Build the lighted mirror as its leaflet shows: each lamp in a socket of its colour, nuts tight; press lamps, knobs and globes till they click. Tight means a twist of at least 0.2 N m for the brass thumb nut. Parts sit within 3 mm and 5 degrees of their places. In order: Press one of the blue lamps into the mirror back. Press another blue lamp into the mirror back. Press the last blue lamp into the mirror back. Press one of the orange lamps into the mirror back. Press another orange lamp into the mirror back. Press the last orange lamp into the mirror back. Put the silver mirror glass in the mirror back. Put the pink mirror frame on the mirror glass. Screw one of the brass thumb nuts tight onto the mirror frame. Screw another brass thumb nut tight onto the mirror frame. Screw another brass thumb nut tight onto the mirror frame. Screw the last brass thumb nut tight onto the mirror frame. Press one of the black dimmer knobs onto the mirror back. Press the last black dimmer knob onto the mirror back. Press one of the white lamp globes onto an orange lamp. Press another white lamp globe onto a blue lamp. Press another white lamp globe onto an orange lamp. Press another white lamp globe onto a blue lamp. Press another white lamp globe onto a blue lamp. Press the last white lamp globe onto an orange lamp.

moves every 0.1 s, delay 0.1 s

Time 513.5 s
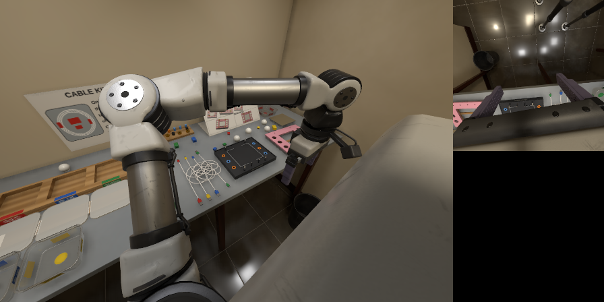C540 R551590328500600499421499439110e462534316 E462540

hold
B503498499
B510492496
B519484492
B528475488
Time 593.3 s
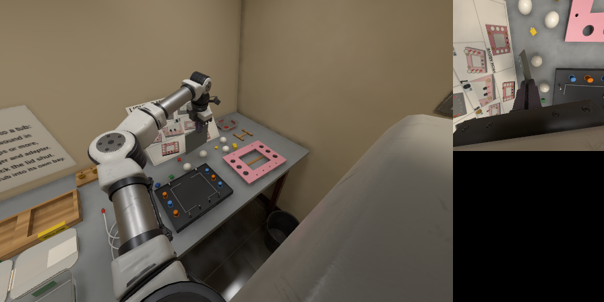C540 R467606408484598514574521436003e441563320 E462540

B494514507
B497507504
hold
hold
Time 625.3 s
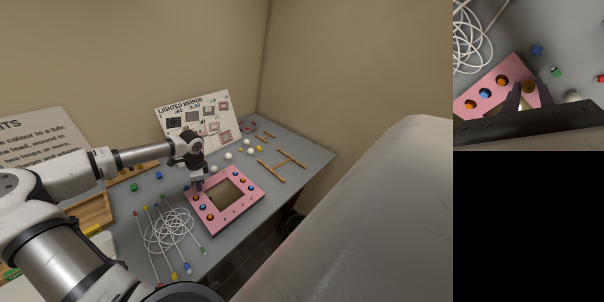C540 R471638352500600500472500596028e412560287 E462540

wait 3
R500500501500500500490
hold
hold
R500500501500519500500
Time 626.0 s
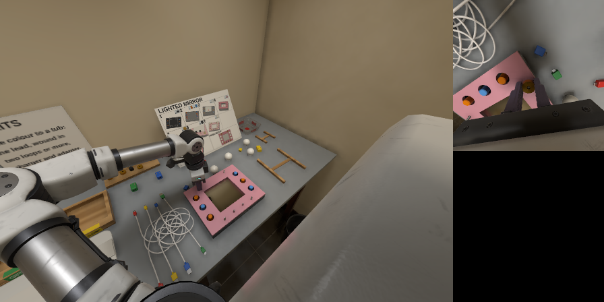C540 R471638352500600500468500595023e412560287 E462540

R500500501500540500500
R500500501500554500500e496514500
R500500500500560500500
R500500500500562500500
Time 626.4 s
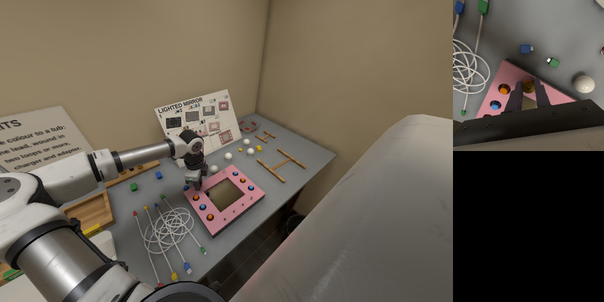C540 R471638352500600500524500597023e411563287 E462540

R500500500500563501500
R500500500500562501500
R500500500500563501500
R500500499499563501500
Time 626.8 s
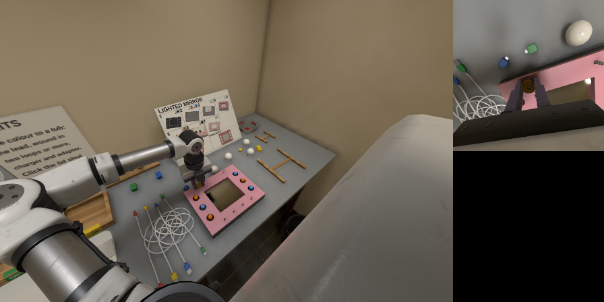C540 R471638352500600501591500542023e410567287 E462540

R500500499499563501500
R499500499499562501500e498511500
R499500499500562501500
R499500499500562501500
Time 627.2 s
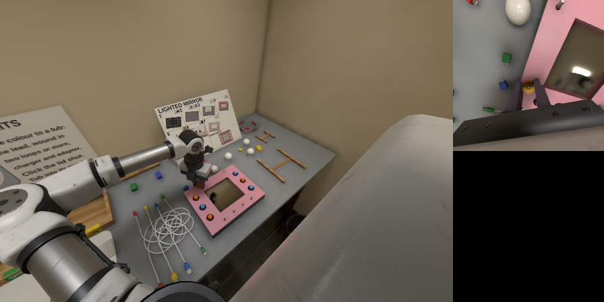C540 R472638352500600500590500455023e409570287 E462540

R499500499500563501500
R499500499500563502500
R498500500500562502500
R498500500500562501500
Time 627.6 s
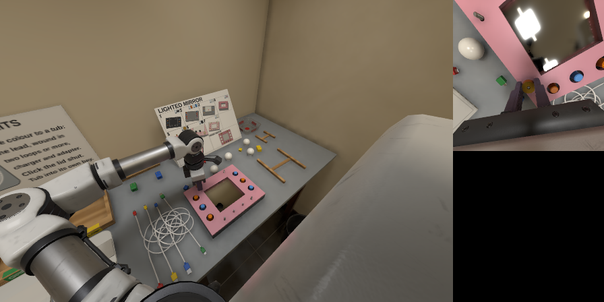C540 R472638352500600500521500402023e409573287 E462540

R498500500500563501500
R498500500500563501500
R498500500500562501500
R498500501500562501500e499507500
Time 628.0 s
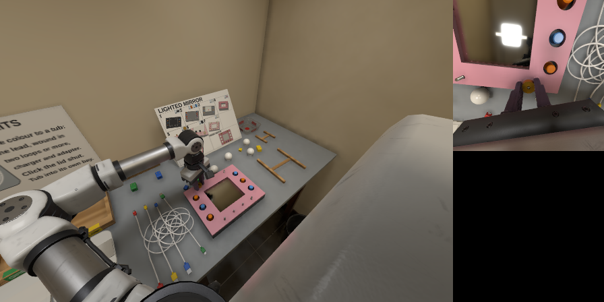C540 R472638352501600500437501422023e408575287 E462540

R498500501500562502500
R499500501501563502500
R499500501500561501500
R499500501500550501500
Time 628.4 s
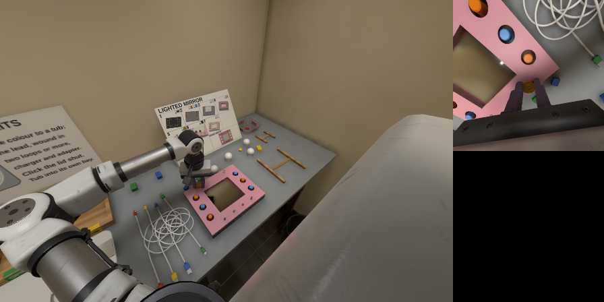C540 R472638352500600500400500500023e408578287 E462540

R499500501500535501514
R499500501500516501509
R499500501501497500500
R500500501501471500500
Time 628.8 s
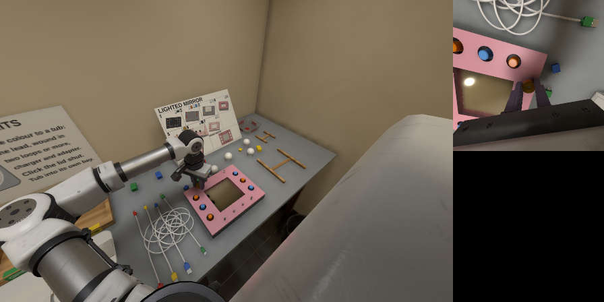C540 R471638352500600500408500540024e408578287 E462540

R500501500500450500500
R500500500500439500500e500498500
R500500500500437500500
R500500500500438500500
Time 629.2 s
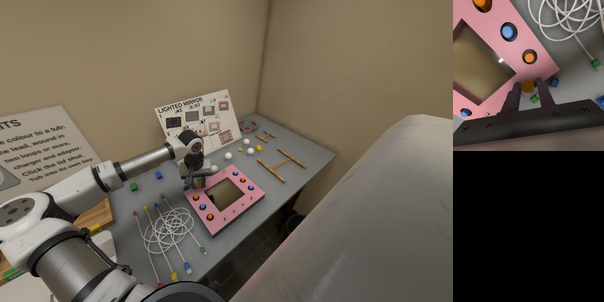C540 R471638352500600500404500471032e408577287 E462540

R500500500500438500500
R500500500500438499500
R500500500501438499500
R500500500501437500500
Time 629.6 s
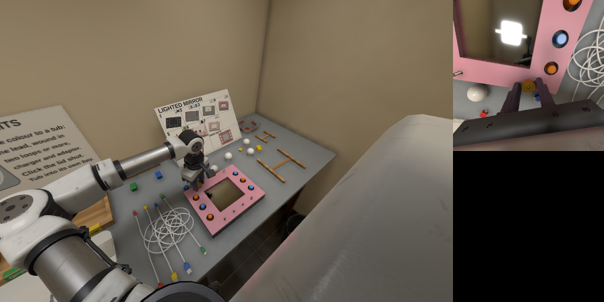C540 R471638352500600500462500408032e409575287 E462540

R500500500500437500500e500497500
R500500500500438499500
R500500500501438499500
R500500500501438500500
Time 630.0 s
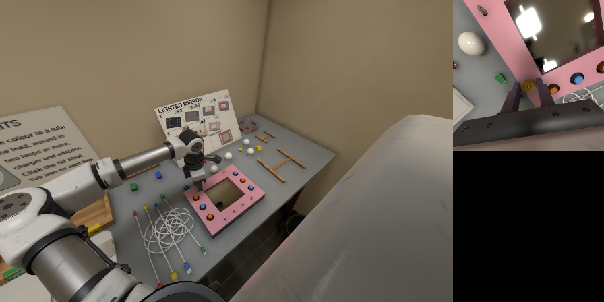C540 R471638352500600500548500412032e409573287 E462540

R500500500500438499500
R500500500500438499500
R500500500500437499500
R501500500500437500500
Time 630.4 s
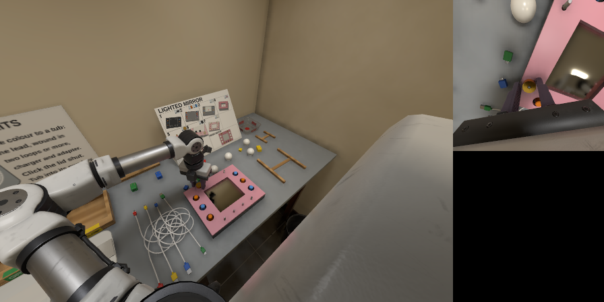C540 R471638352500600500598500482032e409570287 E462540

R500500500500438500500
R500499500501438500500e501495500
R500500500501438500500
R500500500500438499500
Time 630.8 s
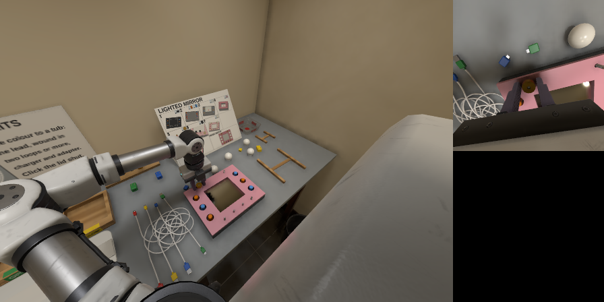C540 R471638352500600500576500565032e410567287 E462540

R500500500500438499500
R500500500500437500500
R500500500500441500485
R500499500500459500500
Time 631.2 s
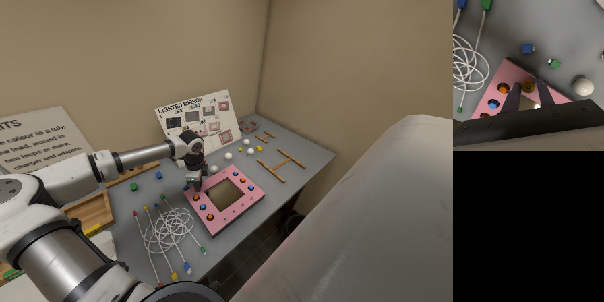C540 R471638352500600500497500600032e411564287 E462540

R500500500500478500500
R500500500500492500500
hold
hold
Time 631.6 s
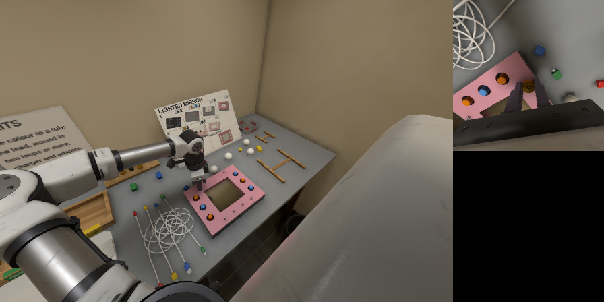C540 R471638352500600500468500595023e411561287 E462540

hold
R500500501500500500490
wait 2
R500500501500519500500
R500500500500540500500
R500500500500554500500
R500500500500560500500
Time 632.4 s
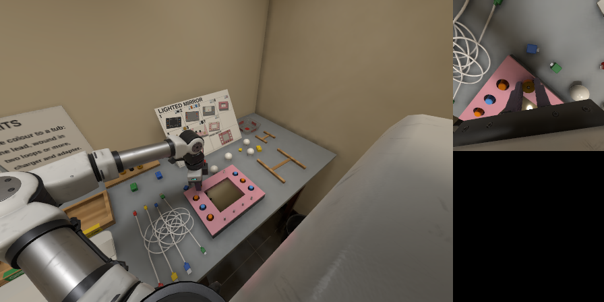C540 R471638352500600500504500600023e411562287 E462540

R500500500500562500500
R500500500500562501500
R500500500500562501500e498513501
R500500500500563501500
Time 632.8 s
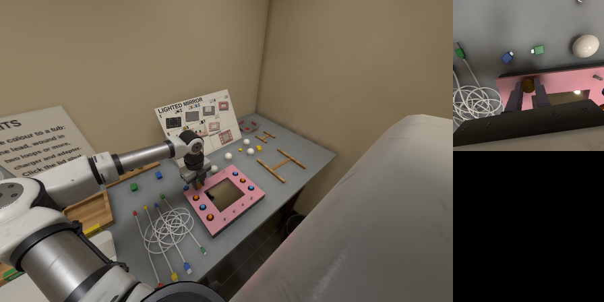C540 R471638352500600500579500561023e410566287 E462540

R500500500499563501500
R499500500499563501500
R499500500500563501500
R499500500500562501500
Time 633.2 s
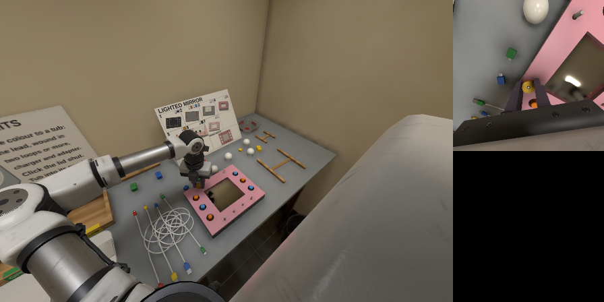C540 R471638352500600500597500476023e409570287 E462540

R499500500500562501500
R499500500500563501500
R499500500500563501500
R499500500500562501500e499507500
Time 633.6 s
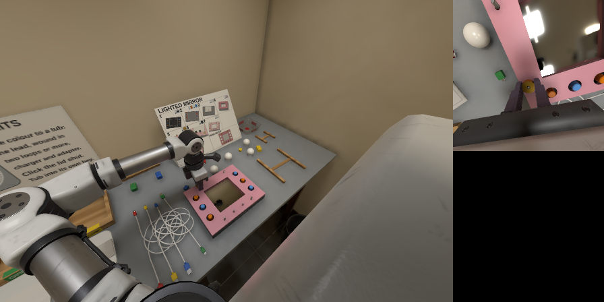C540 R472638352501600500542500409023e409573287 E462540

R499500500500562501500
R499500500500563502500
R498500500500563502500
R499500500500563501500
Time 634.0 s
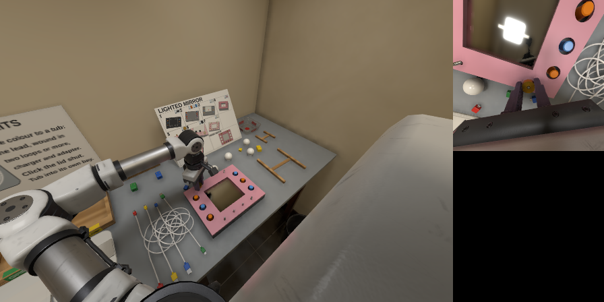C540 R472638352500600500456500410023e409575287 E462540

R499500500500562501500
R499500501500562501500
R499500501500563501500e499507500
R499500501500561501500
